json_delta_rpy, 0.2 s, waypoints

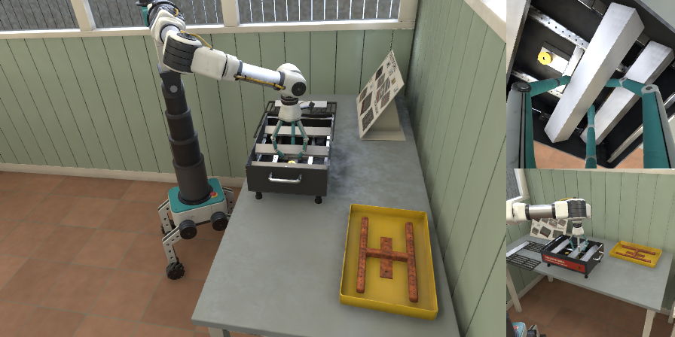R 353 -581 137, 0 0 -100, -48 -88 0, 67, tips 0 -48 199, 30 19 198, -31 19 199. Base. Camera -66 -1710 908, 19 80 -57, 95 -29 -9

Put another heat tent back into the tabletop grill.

{"arm": {"position": {"x": -0.6, "y": 0.0, "z": -18.8}, "rotation": {"roll": 0.0, "pitch": -0.2, "yaw": 0.0}, "grip": 0.29, "thumb": {"thumb_x": 0.0, "thumb_y": 23.1, "thumb_z": -3.2}, "index": {"index_x": -5.2, "index_y": -16.9, "index_z": -2.9}, "middle": {"middle_x": 4.3, "middle_y": -15.9, "middle_z": -2.2}}, "base": {"forward": 0.1, "left": 0.2, "turn_left": 0.0}}
